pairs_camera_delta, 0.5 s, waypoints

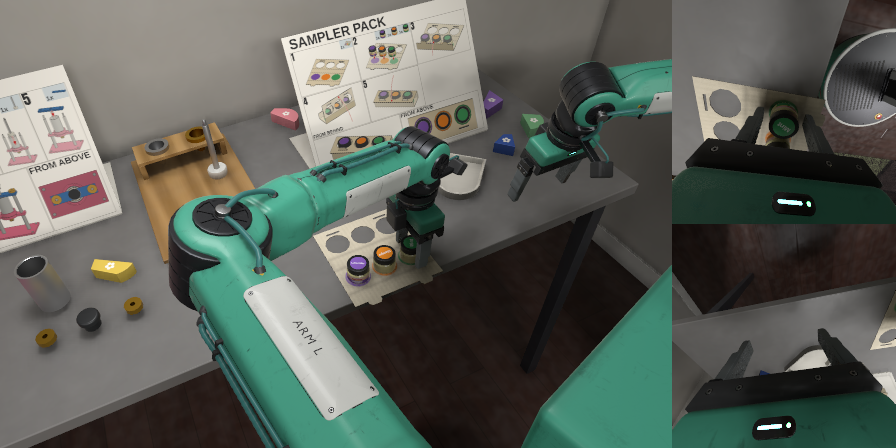R 363 -71 927, -4 56 83, -91 32 -26, 97. L 135 43 927, 5 70 71, 42 63 -66, 58. Camera 716, -5 -71 -71

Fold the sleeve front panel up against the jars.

R: position x=-49 y=+37 z=-19 rotation rx=+0.1 ry=+0.0 rz=+0.0 | L: position x=-18 y=-31 z=-38 rotation rx=+0.2 ry=+0.4 rz=+0.4
